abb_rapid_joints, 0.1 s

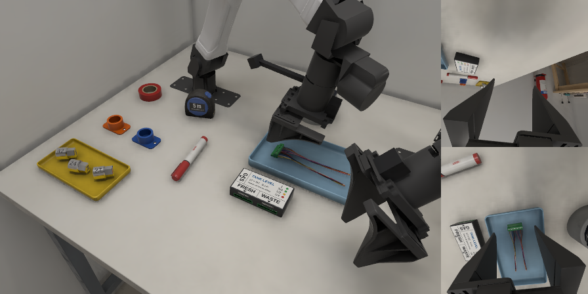R joints 70 23 90 76 93 -23, 186 -31 73, 0 -16 -99, -100 -5 1, 75. L joints 11 -7 122 30 60 -47, 392 178 105, 40 -59 -71, 89 43 14, 75. Camera 706 150 511, -63 -39 -68, -52 85 0
T_ROB_R: MoveAbsJ [70.0,23.1,89.9,75.6,93.0,-22.7], vmax, fine, tool0;
T_ROB_R: g_MoveTo 74.7;
T_ROB_L: MoveAbsJ [10.9,-6.6,122.0,29.5,60.0,-46.8], vmax, fine, tool0;
T_ROB_L: g_MoveTo 74.9;

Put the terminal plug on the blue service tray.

T_ROB_R: MoveAbsJ [68.0,15.5,94.1,75.2,91.4,-24.6], vmax, fine, tool0;
